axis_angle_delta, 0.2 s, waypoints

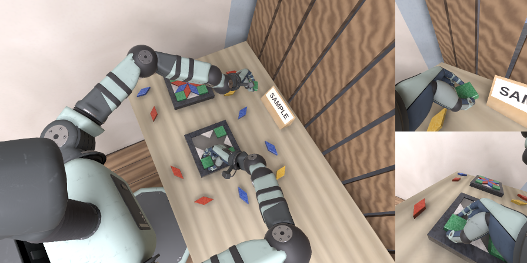R 395 35 36, -58 13 -80, 22 98 0, 26, tips 13 11 104, 12 63 105, 5 37 53, -8 36 47. L 726 192 72, 50 -44 -75, -66 -75 -1, 23, tips 13 -14 104, 12 -61 105, 5 -38 53, -8 -35 47. Base. Camera 234 -135 906, 21 31 -93, 83 -56 0

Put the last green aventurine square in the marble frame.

right position: 0.5 -0.1 2.0; rotation: 0.23 -0.33 -0.92 1.1; gripper: 3.5; thumb: -0.1 -0.5 0.0; index: 0.1 0.7 0.0; middle: 0.0 0.0 0.5; ring: 0.0 -0.1 0.4
left position: -4.7 -1.0 0.3; rotation: 0.00 0.01 -1.00 9.0; gripper: 0.7; thumb: 0.0 -1.2 -0.2; index: 0.1 1.1 -0.2; middle: 0.0 -0.1 -0.1; ring: 0.0 -0.1 -0.1
base: 0.0 0.0 0.0
